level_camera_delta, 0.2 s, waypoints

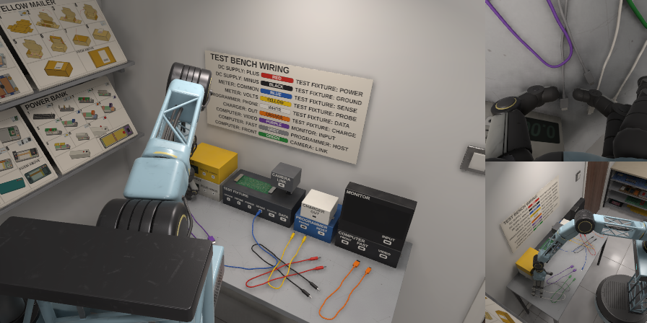R -260 968 1299, -15 99 3, -98 -15 11, 23, tips 0 -25 158, 30 124 157, 0 21 160, -30 121 160. Base. Camera 975, 1 52 86, 100 -2 0

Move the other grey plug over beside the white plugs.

R498493497500500500501t500499501i500500500m500499500r500505496
